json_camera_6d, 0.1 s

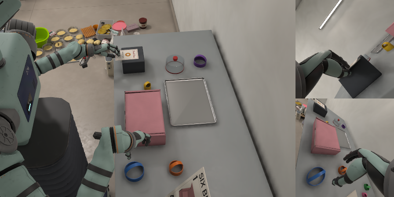R -37 172 1026, 2 66 75, 68 -56 48, 62, tips 13 2 105, 17 76 105, 3 77 105. L -155 -216 1509, 78 36 52, -62 57 54, 5, tips 13 -31 105, 18 -47 106, 3 -48 106. Base. Camera 1880, -2 -66 -75
{"right": {"position": [-0.037, 0.172, 1.026], "rotation": [-0.737, -0.494, 0.462, 0.676, -0.560, 0.479], "gripper": 0.062, "thumb": [0.013, 0.002, 0.105], "index": [0.017, 0.076, 0.105], "middle": [0.003, 0.077, 0.105]}, "left": {"position": [-0.155, -0.216, 1.509], "rotation": [0.104, 0.742, -0.662, -0.621, 0.568, 0.540], "gripper": 0.005, "thumb": [0.013, -0.031, 0.105], "index": [0.018, -0.047, 0.106], "middle": [0.003, -0.048, 0.106]}, "base": [0.000, 0.000, 0.000]}

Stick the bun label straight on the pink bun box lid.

{"right": {"position": [-0.036, 0.172, 1.026], "rotation": [-0.737, -0.494, 0.462, 0.676, -0.560, 0.479], "gripper": 0.062, "thumb": [0.013, 0.002, 0.105], "index": [0.017, 0.076, 0.105], "middle": [0.003, 0.077, 0.105]}, "left": {"position": [-0.154, -0.215, 1.510], "rotation": [0.104, 0.742, -0.662, -0.623, 0.568, 0.538], "gripper": 0.000, "thumb": [0.014, -0.045, 0.099], "index": [0.018, -0.040, 0.102], "middle": [0.003, -0.043, 0.103]}, "base": [0.000, 0.000, 0.000]}
